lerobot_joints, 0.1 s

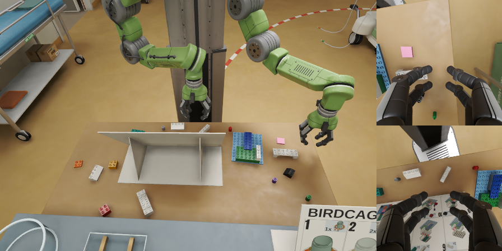R joints -42 -45 38 115 129 136 101, 232 -65 160, 0 0 -100, 35 94 0, 43, tips 19 -30 146, 18 29 146, -18 29 146, -18 -30 146. L joints 28 -21 50 64 143 113 3, 402 366 85, 0 0 -100, 38 93 0, 28, tips 18 22 147, 18 -22 147, -18 -22 147, -18 22 146. Torso joints 802. Base. Camera 895 -154 802, -68 5 -73, 15 99 -7
{"right_j1.pos": -42.3, "right_j2.pos": -45.2, "right_j3.pos": 37.6, "right_j4.pos": 114.6, "right_j5.pos": 128.7, "right_j6.pos": 136.0, "right_j7.pos": 101.4, "right_grip.pos": 34, "right_thumb_x.pos": 18.5, "right_thumb_y.pos": -29.7, "right_thumb_z.pos": 146.4, "right_index_x.pos": 18.4, "right_index_y.pos": 29.2, "right_index_z.pos": 146.2, "right_middle_x.pos": -18.4, "right_middle_y.pos": 29.4, "right_middle_z.pos": 146.1, "right_ring_x.pos": -18.4, "right_ring_y.pos": -29.8, "right_ring_z.pos": 146.1, "left_j1.pos": 27.8, "left_j2.pos": -21.2, "left_j3.pos": 49.8, "left_j4.pos": 64.1, "left_j5.pos": 142.7, "left_j6.pos": 113.0, "left_j7.pos": 2.9, "left_grip.pos": 22, "left_thumb_x.pos": 18.3, "left_thumb_y.pos": 22.3, "left_thumb_z.pos": 147.1, "left_index_x.pos": 18.4, "left_index_y.pos": -21.8, "left_index_z.pos": 146.7, "left_middle_x.pos": -18.4, "left_middle_y.pos": -21.7, "left_middle_z.pos": 146.6, "left_ring_x.pos": -18.4, "left_ring_y.pos": 21.7, "left_ring_z.pos": 146.3, "t1.pos": 801.5, "forward.pos": 0.0, "left.pos": 0.0, "turn_left.pos": 0.0}

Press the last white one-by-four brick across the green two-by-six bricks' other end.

{"right_j1.pos": -40.6, "right_j2.pos": -44.1, "right_j3.pos": 38.0, "right_j4.pos": 113.0, "right_j5.pos": 128.7, "right_j6.pos": 136.4, "right_j7.pos": 99.5, "right_grip.pos": 34, "right_thumb_x.pos": 18.5, "right_thumb_y.pos": -29.7, "right_thumb_z.pos": 146.4, "right_index_x.pos": 18.4, "right_index_y.pos": 29.6, "right_index_z.pos": 146.1, "right_middle_x.pos": -18.4, "right_middle_y.pos": 29.4, "right_middle_z.pos": 146.0, "right_ring_x.pos": -18.4, "right_ring_y.pos": -29.8, "right_ring_z.pos": 146.0, "left_j1.pos": 27.2, "left_j2.pos": -19.3, "left_j3.pos": 48.8, "left_j4.pos": 62.5, "left_j5.pos": 142.8, "left_j6.pos": 112.6, "left_j7.pos": 3.6, "left_grip.pos": 23, "left_thumb_x.pos": 18.3, "left_thumb_y.pos": 22.7, "left_thumb_z.pos": 147.1, "left_index_x.pos": 18.4, "left_index_y.pos": -21.9, "left_index_z.pos": 146.0, "left_middle_x.pos": -18.4, "left_middle_y.pos": -22.4, "left_middle_z.pos": 146.6, "left_ring_x.pos": -18.4, "left_ring_y.pos": 22.5, "left_ring_z.pos": 146.3, "t1.pos": 801.5, "forward.pos": -33.6, "left.pos": 3.1, "turn_left.pos": 0.0}
